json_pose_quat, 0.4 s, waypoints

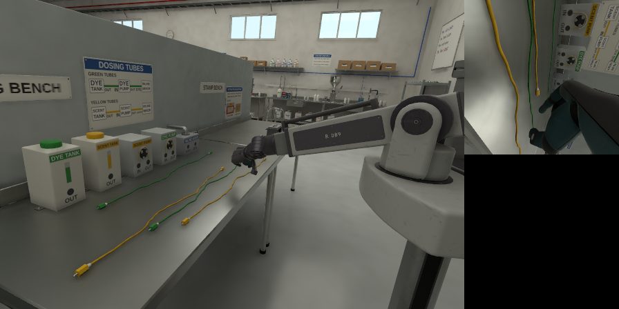R 476 -481 73, -25 -77 -59, 96 -27 -5, 15, tips 15 24 122, 15 71 123, 7 36 87, -9 31 79, -19 32 71. Base. Camera 435 650 443, 8 -96 -27, -99 -10 6
{"arm": {"position": [0.476, -0.481, 0.073], "rotation": [0.257, 0.703, 0.546, -0.376], "gripper": 0.015, "thumb": [0.015, 0.024, 0.122], "index": [0.015, 0.071, 0.123], "middle": [0.007, 0.036, 0.087], "ring": [-0.009, 0.031, 0.079], "little": [-0.019, 0.032, 0.071]}, "base": [0.000, 0.000, 0.000]}

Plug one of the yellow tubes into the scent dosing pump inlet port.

{"arm": {"position": [0.479, -0.484, 0.069], "rotation": [0.254, 0.703, 0.547, -0.377], "thumb": [0.014, 0.024, 0.122], "index": [0.015, 0.072, 0.123], "middle": [0.007, 0.037, 0.087], "ring": [-0.009, 0.031, 0.078], "little": [-0.018, 0.032, 0.071]}, "base": [0.067, -0.058, 0.000]}
